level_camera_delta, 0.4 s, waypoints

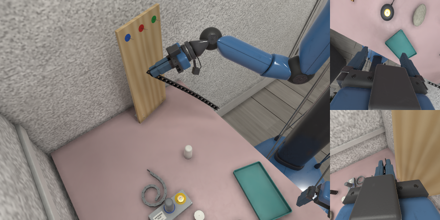R -66 546 582, -89 37 -27, -28 4 96, 9. L 398 678 143, 0 100 0, -85 0 53, 94. Base. Camera 900, -4 80 60, 100 5 0

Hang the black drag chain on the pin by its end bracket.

R515419519484489546491 L500500500 B500500500
